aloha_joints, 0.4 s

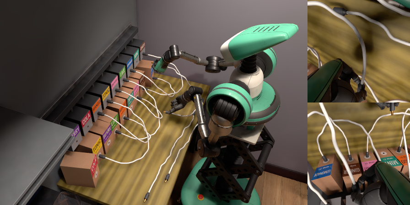R joints 60 13 -47 101 18 -105 -94, 579 -73 294, 85 -43 -30, -10 43 -90, 3, tips 17 35 124, 17 61 126, 7 45 62, -10 43 56, -22 42 51. L joints 9 6 -47 118 -25 -97 -66, 396 64 89, 57 68 -46, -20 66 73, 4, tips 17 -34 123, 16 -60 125, 7 -45 62, -10 -43 55, -22 -42 50. Torso joints 275. Base. Camera -153 1120 1264, 39 -62 -68, -85 -53 0
[0.160, 0.101, -0.820, 2.060, -0.440, -1.697, -1.150, 0.04, 0.017, -0.034, 0.123, 0.016, -0.060, 0.125, 0.007, -0.045, 0.062, -0.010, -0.043, 0.055, -0.022, -0.042, 0.050, 1.043, 0.225, -0.824, 1.761, 0.307, -1.840, -1.643, 0.03, 0.017, 0.035, 0.124, 0.017, 0.061, 0.126, 0.007, 0.045, 0.062, -0.010, 0.043, 0.056, -0.022, 0.042, 0.051, 0.275, 0.000, 0.000, 0.000]

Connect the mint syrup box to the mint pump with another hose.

[0.339, 0.144, -0.810, 1.930, -0.261, -1.652, -1.208, 0.00, 0.021, -0.071, 0.103, 0.024, -0.023, 0.103, 0.007, -0.045, 0.062, -0.011, -0.043, 0.055, -0.022, -0.042, 0.050, 1.209, 0.158, -0.926, 1.478, 0.390, -1.702, -1.606, 0.00, 0.019, 0.064, 0.110, 0.022, 0.030, 0.111, 0.007, 0.045, 0.063, -0.010, 0.043, 0.055, -0.022, 0.042, 0.051, 0.275, 0.000, 0.000, 0.000]
